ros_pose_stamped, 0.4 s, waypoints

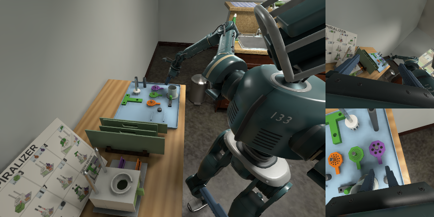R 47 -682 77, 33 -22 -92, -58 -81 -1, 31. L 483 135 423, -7 -99 -10, -91 2 42, 110. Base. Camera 537 190 715, -35 -66 -66, -89 46 1
right_pose: {position: {x: 0.0465, y: -0.6816, z: 0.0771}, orientation: {x: 0.933, y: -0.299, z: 0.193, w: 0.058}}
right_gripper: {position: 0.0313}
left_pose: {position: {x: 0.4831, y: 0.1346, z: 0.4229}, orientation: {x: 0.611, y: -0.421, z: 0.343, w: 0.576}}
left_gripper: {position: 0.1100}
base: {forward: 0.0000, left: 0.0000, turn_left: 0.000}

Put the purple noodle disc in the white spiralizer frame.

right_pose: {position: {x: 0.0664, y: -0.7011, z: 0.0181}, orientation: {x: 0.936, y: -0.289, z: 0.194, w: 0.055}}
base: {forward: -0.0003, left: -0.0001, turn_left: 0.000}
